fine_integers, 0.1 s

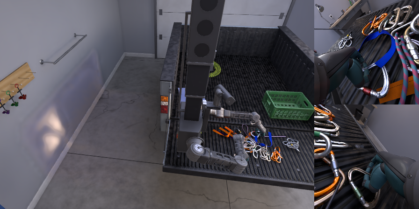R 500 18 -3, 0 1 -100, 58 -81 -1, 0, tips 17 34 106, 19 53 108, 7 44 63, -10 43 56. L 717 335 -2, -1 1 -100, -85 53 1, 0, tips 18 -36 105, 19 -55 107, 6 -44 63, -10 -42 56. Base. Camera -95 -1114 1517, -11 76 -64, 99 14 -1
49981,1752,-329,-29840,-9564,-16,0,1734,3431,10615,1917,5317,10799,656,4445,6270,-1025,4294,5552,71696,33459,-197,-15203,27480,199,0,1779,-3565,10524,1927,-5468,10733,642,-4448,6314,-996,-4207,5619,0,0,0

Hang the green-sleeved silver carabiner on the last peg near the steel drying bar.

49334,846,2947,-29835,-9553,16,0,1873,4762,9811,2319,3720,9588,656,4545,6270,-1021,4212,5596,72073,33915,4142,-15186,27429,158,40,1962,-5053,9709,2178,-4040,9777,643,-4405,6317,-991,-4128,5663,-16,1,0
